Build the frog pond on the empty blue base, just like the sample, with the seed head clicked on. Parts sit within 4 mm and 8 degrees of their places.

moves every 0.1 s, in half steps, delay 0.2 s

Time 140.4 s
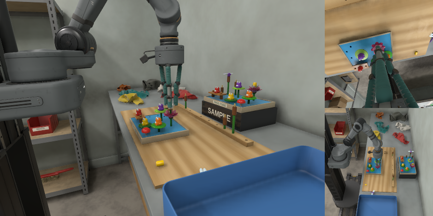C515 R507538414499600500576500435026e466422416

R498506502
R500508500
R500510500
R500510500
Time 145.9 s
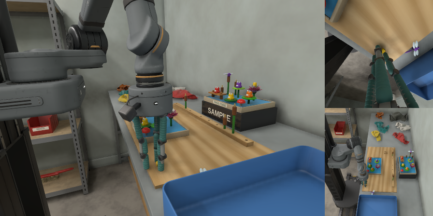C515 R493562355500600500597500524030e477435372

hold
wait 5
R500498500
hold
hold
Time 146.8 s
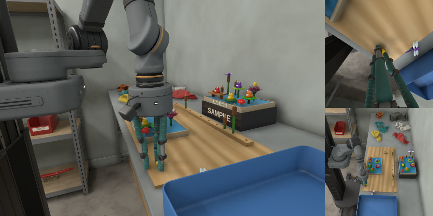C515 R493562355500600500597500525030e477435372

hold
R500502500500500500492
hold
R500500502
hold
R500500500500500500491
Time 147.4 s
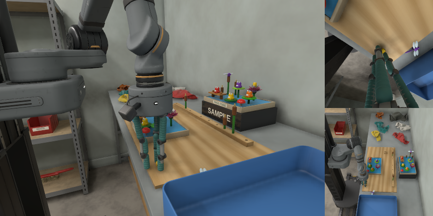C515 R493562355500600500597500525024e477435372

R500500498
hold
hold
hold
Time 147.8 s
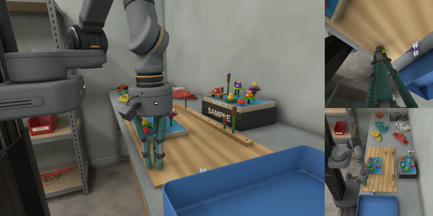C515 R493562355500600500597500525017e477435372

R500486500500500500506
R498472500502502500500
R498478500508510504500
R498492502514520509500
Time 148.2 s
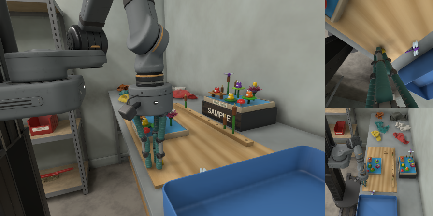C515 R493561355500600500597500525017e476434373

R500498502518526511500
R500498502520528511500
R498498502520528509500
R498500502520528509500
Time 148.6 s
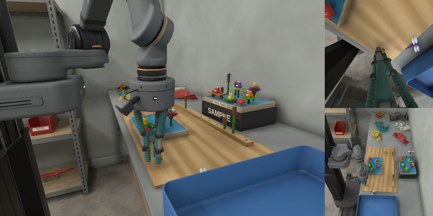C515 R492558355495599509599504512017e477433370

R498500504520526511500
R500498502520526511500
R500498502520528509500
R498498502518528509500
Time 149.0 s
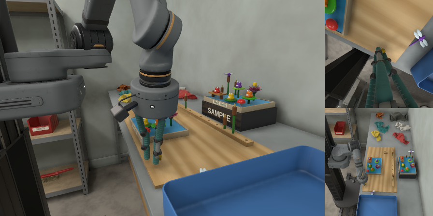C515 R492558356491596525599511492017e480436361

R498498504518526511500
R500498504520526511500
R500500502520528511500
R500498500518528509500
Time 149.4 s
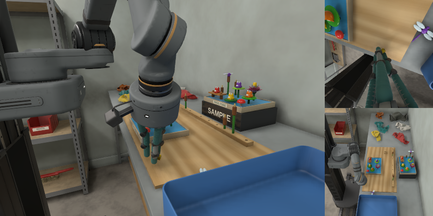C515 R492557356490591540594521475017e482439352

R500498502520526509500
R500498504520526509500
R500498504520528511500
R500498502518528511500
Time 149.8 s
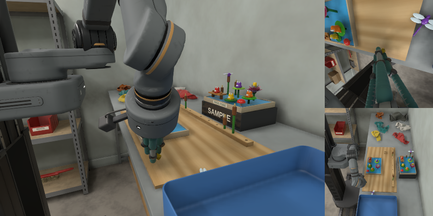C515 R492557357493584554586533460017e482444343

R500498502518526511500
R500496502518526509500
R500496502520528509500
R500498502520528511500
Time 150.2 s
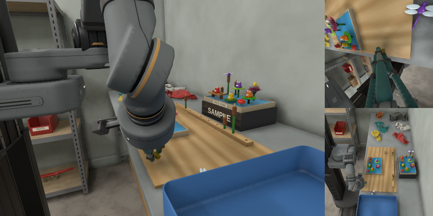C515 R492556357499575566573546449017e480449334

R500498502520526511500
R502498502518526511500
R502498500518528511500
R500498500518528511500
